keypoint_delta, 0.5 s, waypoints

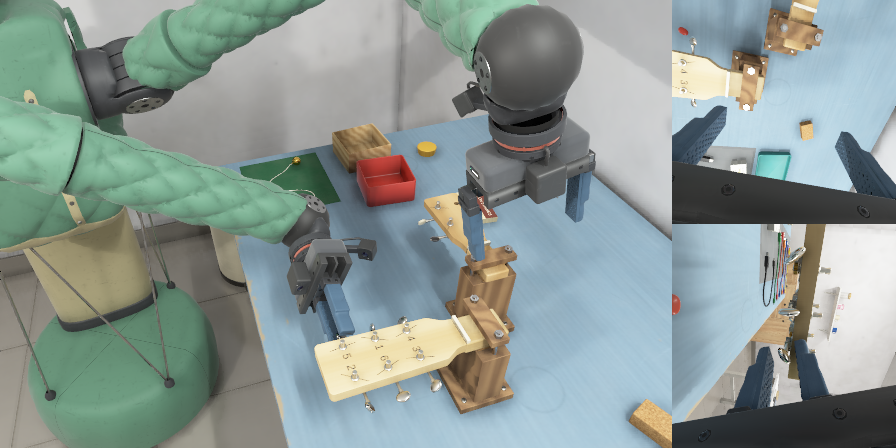R -12 569 458, 28 14 -95, 34 -94 -3, 23. L 199 402 467, 19 98 6, 94 -20 28, 110. Camera 675, -2 64 77, 100 3 0

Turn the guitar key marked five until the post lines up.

R500500500506486500494515500 L500499500501500501501501500
